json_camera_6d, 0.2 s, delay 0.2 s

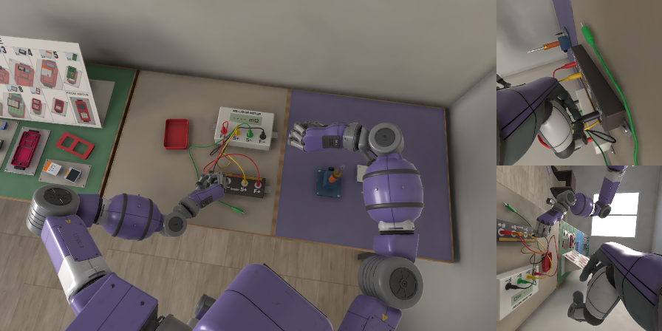R 135 -97 863, -38 -48 79, -91 36 -22, 10, tips 18 29 106, 17 65 108, 6 43 74, -10 40 66. L -110 23 1056, -1 -76 64, -100 2 0, 0, tips 17 -37 107, 19 -55 108, 6 -44 74, -10 -40 66. Base. Camera 1068, 1 -33 -94
{"right": {"position": [0.135, -0.097, 0.863], "rotation": [0.180, 0.797, 0.576, -0.907, 0.362, -0.217], "gripper": 0.010, "thumb": [0.018, 0.029, 0.106], "index": [0.017, 0.065, 0.108], "middle": [0.006, 0.043, 0.074], "ring": [-0.010, 0.040, 0.066]}, "left": {"position": [-0.110, 0.023, 1.056], "rotation": [0.016, 0.644, 0.764, -1.000, 0.021, 0.003], "gripper": 0.000, "thumb": [0.017, -0.037, 0.107], "index": [0.019, -0.055, 0.108], "middle": [0.006, -0.044, 0.074], "ring": [-0.010, -0.040, 0.066]}, "base": [0.000, 0.000, 0.000]}

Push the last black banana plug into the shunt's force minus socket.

{"right": {"position": [0.135, -0.097, 0.863], "rotation": [0.180, 0.797, 0.576, -0.907, 0.362, -0.217], "gripper": 0.010, "thumb": [0.018, 0.029, 0.106], "index": [0.017, 0.065, 0.108], "middle": [0.006, 0.043, 0.073], "ring": [-0.010, 0.041, 0.065]}, "left": {"position": [-0.111, 0.024, 1.059], "rotation": [0.015, 0.645, 0.764, -1.000, 0.021, 0.003], "gripper": 0.000, "thumb": [0.019, -0.049, 0.099], "index": [0.021, -0.041, 0.100], "middle": [0.006, -0.044, 0.069], "ring": [-0.010, -0.041, 0.061]}, "base": [0.000, 0.000, 0.000]}
